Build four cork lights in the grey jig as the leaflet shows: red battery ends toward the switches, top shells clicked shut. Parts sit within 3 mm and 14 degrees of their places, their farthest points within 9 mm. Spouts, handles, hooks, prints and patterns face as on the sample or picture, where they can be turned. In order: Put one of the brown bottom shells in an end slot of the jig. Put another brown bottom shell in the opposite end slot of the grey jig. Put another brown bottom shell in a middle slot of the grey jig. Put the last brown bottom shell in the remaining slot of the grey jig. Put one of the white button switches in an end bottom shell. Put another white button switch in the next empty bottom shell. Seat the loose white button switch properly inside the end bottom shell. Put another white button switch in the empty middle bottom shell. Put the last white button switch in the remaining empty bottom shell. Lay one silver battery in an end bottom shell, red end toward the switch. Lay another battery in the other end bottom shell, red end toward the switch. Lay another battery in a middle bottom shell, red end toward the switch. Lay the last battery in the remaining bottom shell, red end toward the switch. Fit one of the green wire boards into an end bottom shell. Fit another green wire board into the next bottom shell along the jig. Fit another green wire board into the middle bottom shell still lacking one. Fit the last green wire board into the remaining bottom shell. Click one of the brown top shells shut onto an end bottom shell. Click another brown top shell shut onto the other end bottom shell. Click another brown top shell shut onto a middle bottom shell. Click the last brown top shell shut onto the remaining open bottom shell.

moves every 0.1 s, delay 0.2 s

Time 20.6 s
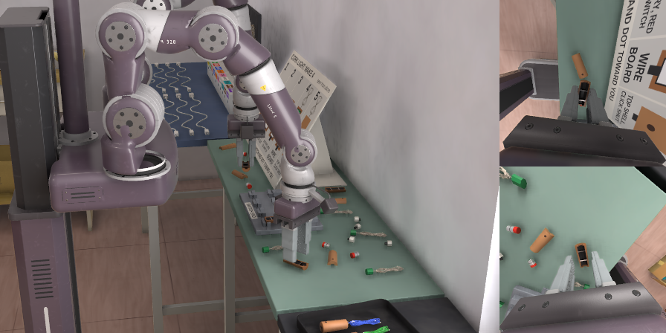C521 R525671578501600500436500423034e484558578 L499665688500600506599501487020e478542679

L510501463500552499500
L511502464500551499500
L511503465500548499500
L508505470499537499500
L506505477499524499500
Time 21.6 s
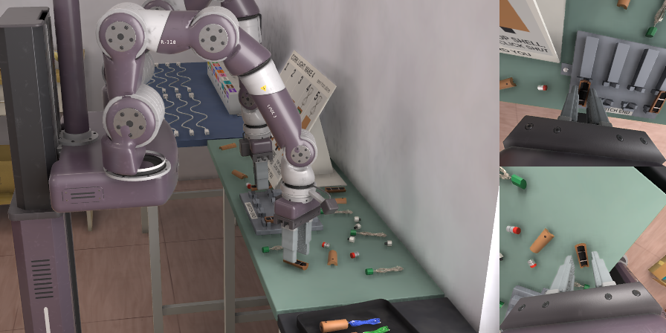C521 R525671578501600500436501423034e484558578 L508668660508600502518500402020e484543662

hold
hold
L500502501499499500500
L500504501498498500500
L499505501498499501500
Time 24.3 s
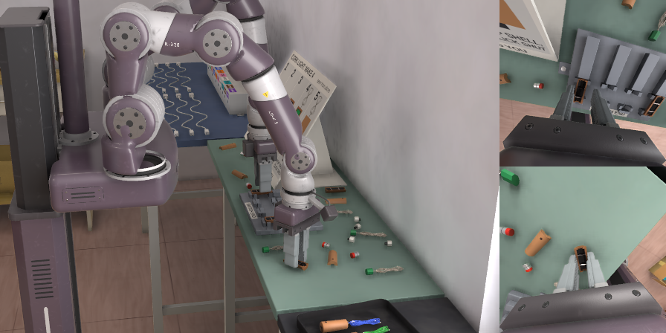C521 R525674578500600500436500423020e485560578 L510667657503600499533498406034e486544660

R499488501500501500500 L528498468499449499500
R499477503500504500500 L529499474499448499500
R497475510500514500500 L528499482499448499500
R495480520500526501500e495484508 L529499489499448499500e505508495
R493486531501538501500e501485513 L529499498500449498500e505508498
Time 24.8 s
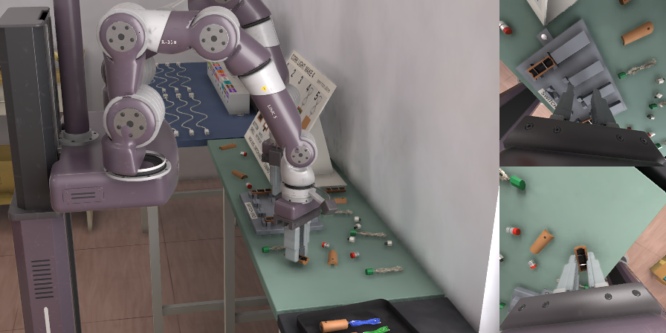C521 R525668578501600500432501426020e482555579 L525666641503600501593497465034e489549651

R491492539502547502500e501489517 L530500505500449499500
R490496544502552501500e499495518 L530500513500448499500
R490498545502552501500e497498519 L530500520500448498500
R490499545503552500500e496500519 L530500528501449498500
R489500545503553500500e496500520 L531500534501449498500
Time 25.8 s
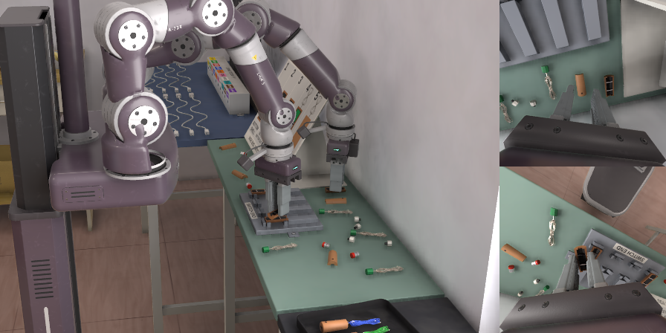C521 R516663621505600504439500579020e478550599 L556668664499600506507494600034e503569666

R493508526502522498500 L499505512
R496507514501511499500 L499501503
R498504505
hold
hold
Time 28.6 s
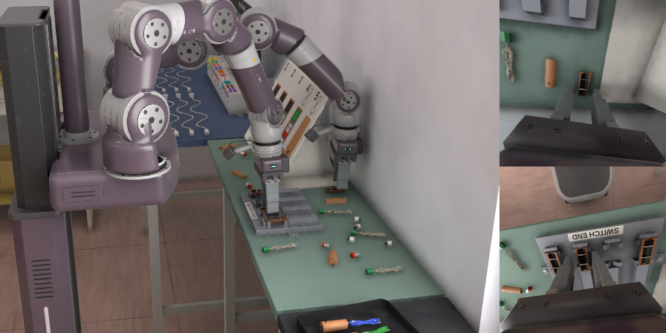C521 R513670635507600496480505598035e479556610 L558671674499600507492493599034e504572670

R515491489501505499500 L496499500503499500500
R527493481501509500535 L494500499505497500500
R540495473501512501500 L493501499506497501500
R549497466501514501500 L494503499506497501500
R553499463501514500500 L496504500504498500500
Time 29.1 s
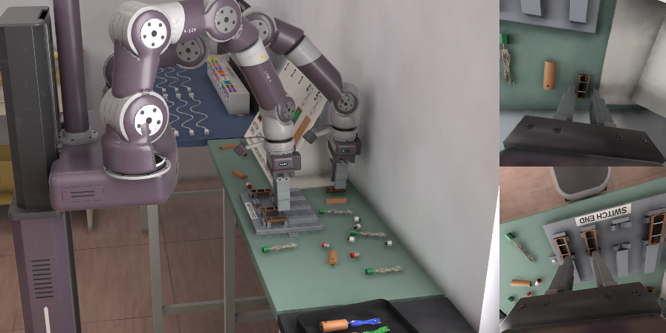C521 R524666627506600497491503600068e484555604 L556672674498599513489487598029e504571668

R554500463501514500500 L497505500502499500500
R554499463501515500500 L498505500
R554500463501515499500 L499505500
R554503463500514499500 L499504500
R550507465500513499500 L499502500500500500494
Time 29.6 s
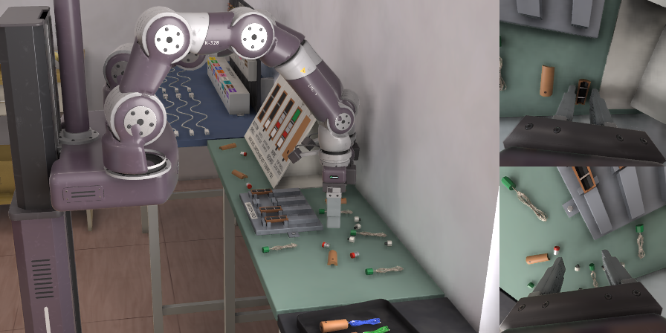C521 R553666608504600499518500598070e501563594 L555675674497599517487483598029e504573667

R542510471501510499500 L499500498
R529510480501506499500 L500499496
R515507489 L500499493
R505503496 L500499490
L500499489
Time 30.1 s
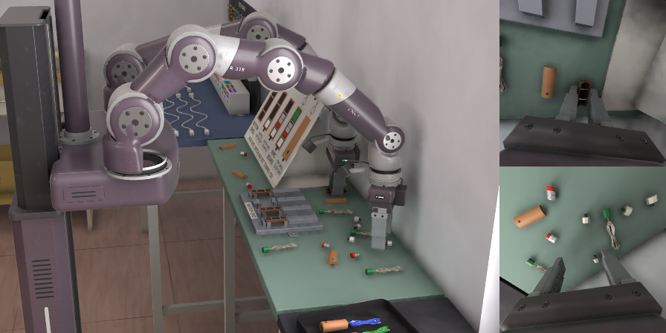C521 R573671595503600500532499595070e513575587 L556676672497598517487483598023e504574666

L501499490
L501499492
L500496495500500500507
L499488498
L499483500499500499500
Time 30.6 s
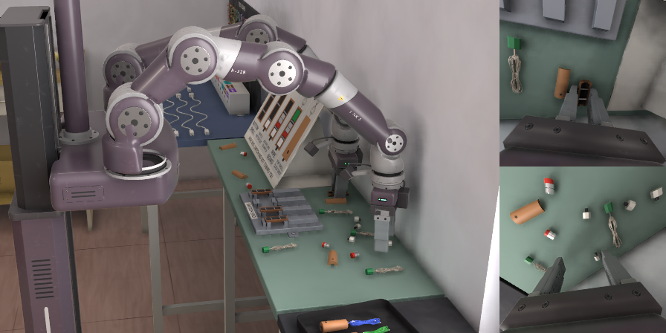C521 R573671594504600500532499595070e513575587 L556675668497598517487483598030e504575663

L499483501497500499500
L499488501495500499500
L499494501494500498500
L499500501493500498500
L498504501493500498500
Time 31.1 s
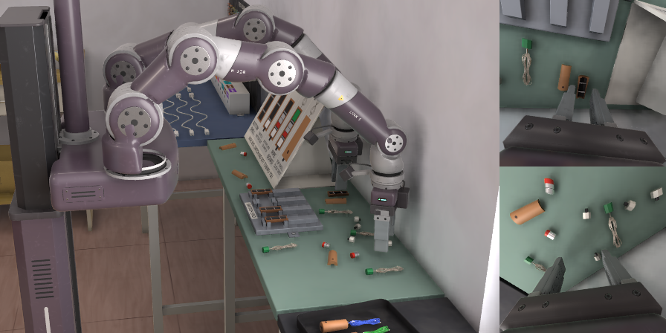C521 R573671595504600500532499595070e513575587 L557669668499599511487489598030e502568665

L499506501495500498500
L499505501
L498502501499500500500
L499500500
hold
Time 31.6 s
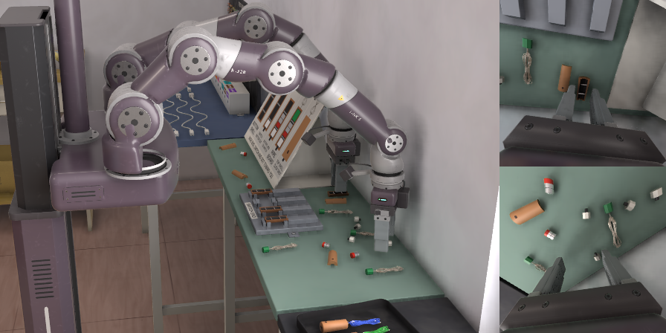C521 R573671595504600500532499595070e513575587 L556671668501600504487496599030e503569668

hold
hold
hold
R499499501
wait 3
L498502501500499499500
L498505501499498499500
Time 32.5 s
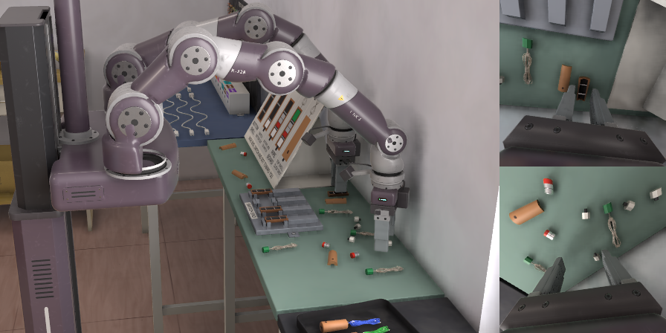C521 R573671595504600500532499595070e513575587 L556671668501600504487497599030e503569668

L499506501499498499500
L499506501
L499504500
L499502500500500500487
hold
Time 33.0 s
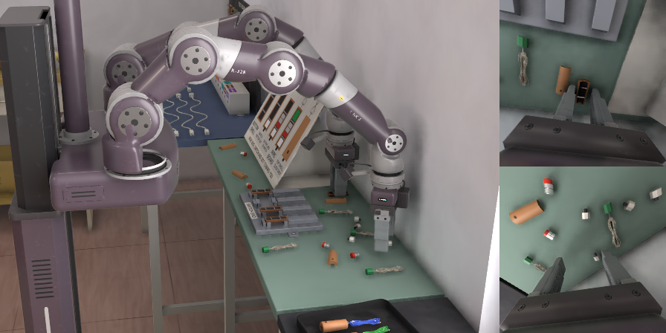C521 R573671595504600500532499595070e513575587 L556675668502600503484498599030e503570668

hold
hold
L499497500
L499487500
L497476499
L487474495500499499500
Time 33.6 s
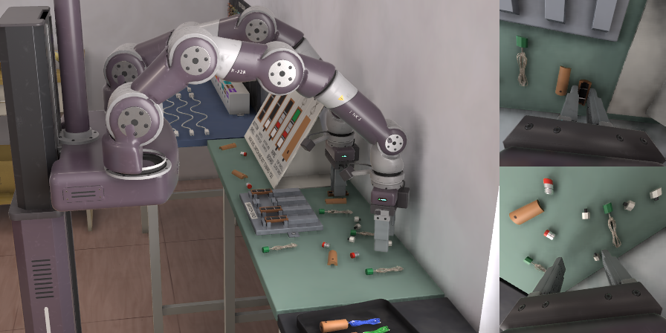C521 R573671595504600500532499595070e513575587 L556674668502600503484498599020e503569668

L475478489
L462485483500499499500
L452491478501500498500
L446495476501500498500
L444498475500499498500
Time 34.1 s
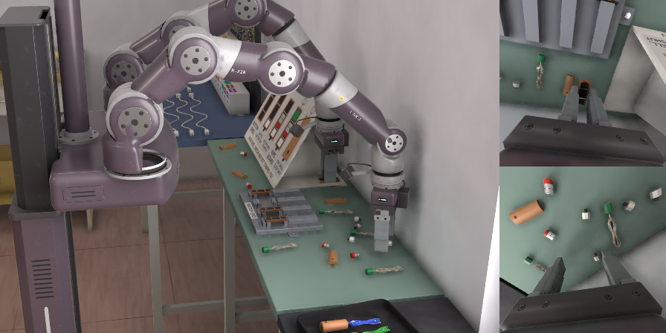C521 R573671595504600500532499595070e513575587 L545664663505600503483498598020e494552664

L445502475500499499500
L448506477500499499500
L457509481500500499500
L467510486500500499500
L481508492
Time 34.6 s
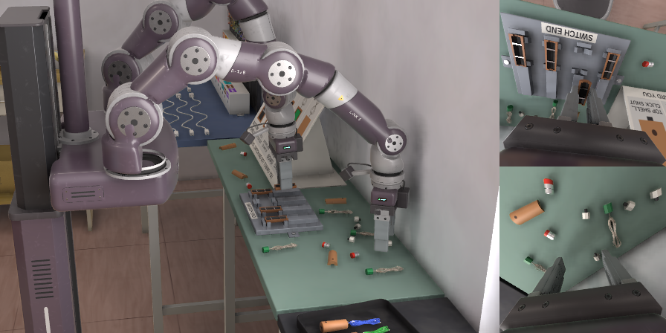C521 R573671595504600500532499595070e513576587 L517664650509599504482497598020e484544654

L492505497
L497503500
hold
hold
hold
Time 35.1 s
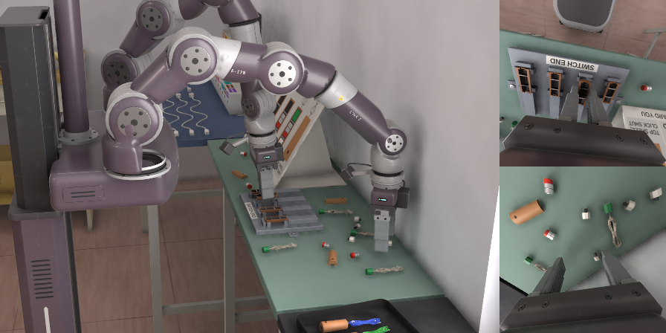C521 R573671595504600500532499595070e513576587 L511668647509599504482497598020e483545652

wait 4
L498499501
hold
L499500501
hold
hold
L498501501502499500500
L498503501504498499500
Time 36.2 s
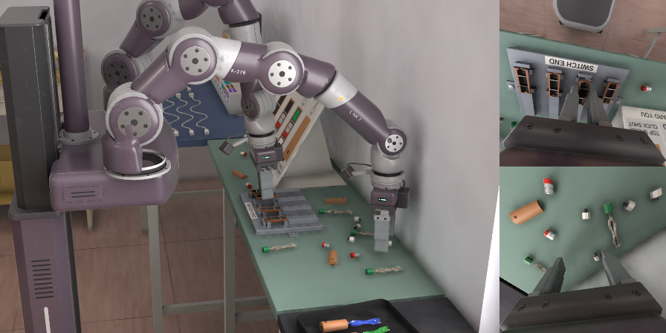C521 R573671595504600500532499595070e513576587 L511668647509599504482497598020e483545652

L498505500504498500500
L498505500502499501500
L499505501500500503500
L500504501499500504500
hold
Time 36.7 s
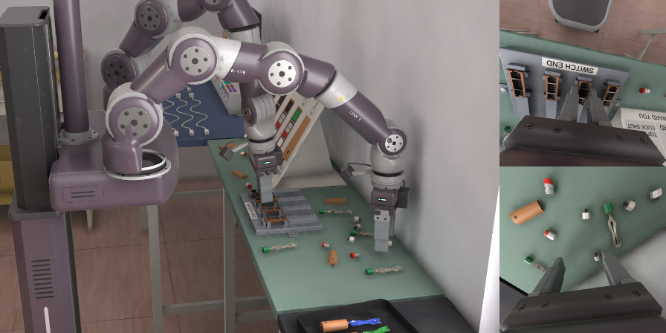C521 R573671595504600500532499595070e513576587 L510670647507599509480493598020e484547650

hold
hold
L499499501500500500500
hold
hold
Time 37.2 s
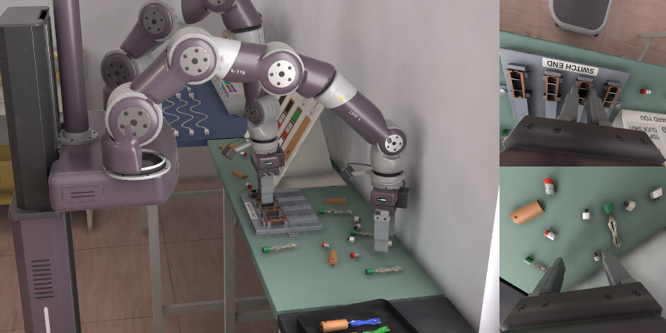C521 R573671595504600500532499595070e513576587 L510670647505600508479493598020e485548650

hold
R499496501500500500494 L498500500500500500510
R499493501 L499500500500500500506
R499493501e502493501 Le501502500
R499494501e502494501
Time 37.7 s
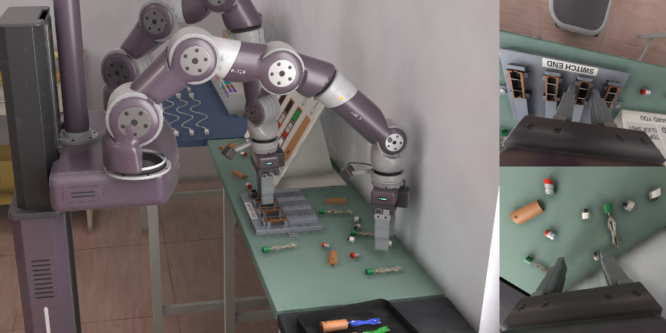C521 R573670595504600500532499595064e513575587 L510671647504600508479493598026e485548650

R499497501e501498501
R499500502e500502501 L499498501
R500503502e501504502 L499495502
R500505501e502505501 L498491504500497499500
R499504501e501504501 L497490514499487500500
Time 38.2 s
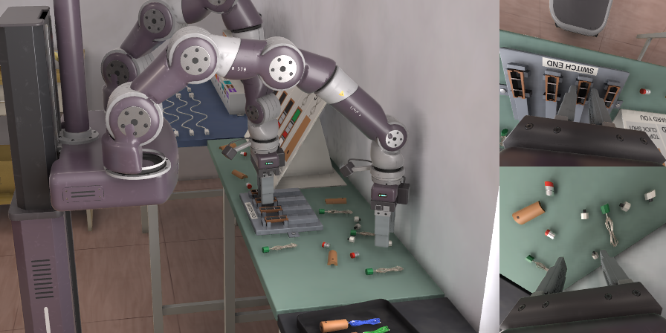C521 R573669595504600500532499595064e513574588 L510670647504600508479493598026e485547650

Re500503501 L494491527499476500500
L492493543498464500500
L490496555498456501500
L489498561498452501500
L488499562498451500500
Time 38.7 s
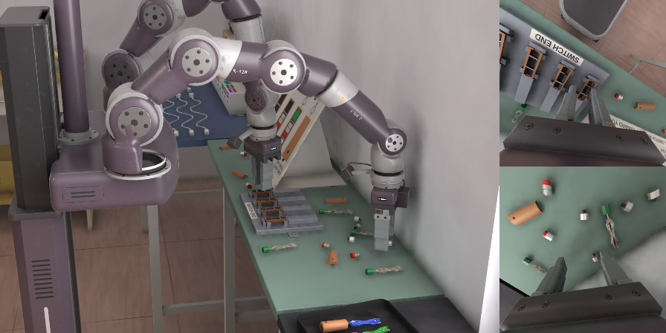C521 R573671596504600500532499595064e514575588 L508666664500600506435495576026e484543664

L488499562498451499500
L488499562499451499500
L489499562499451499500
L489499562499451498500
L489500562500451498500
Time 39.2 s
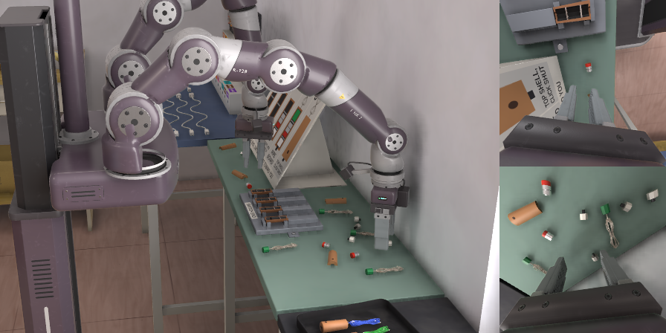C521 R573671596504600500532499595064e514575588 L502666697498600500400498496026e481543690

L489500562501451498500
L488502562501452498500
L489506560501455498500
L491510551501465498500
L493512539502477499500
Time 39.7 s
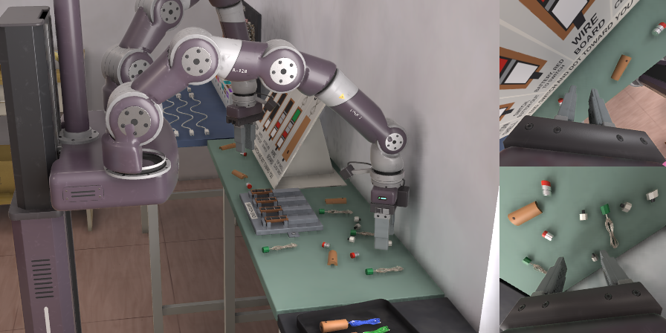C521 R573670596504600500532499595064e514575588 L496667730503600499440501420026e472547711

L495509523502489500500
L498505509
hold
L500500500501500499500
hold
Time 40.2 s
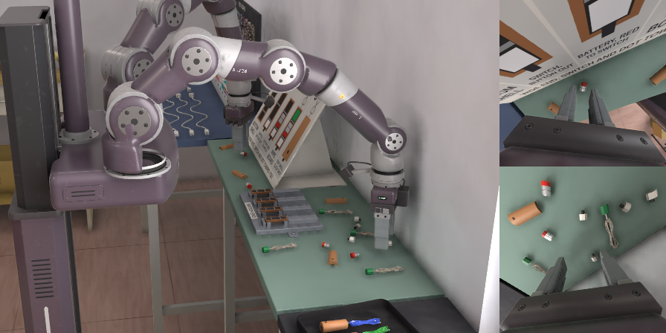C521 R573671596504600500532499595064e514575588 L494672741504600501458502409026e471552718

L499499499500500500500
L499499499
hold
hold
hold
hold
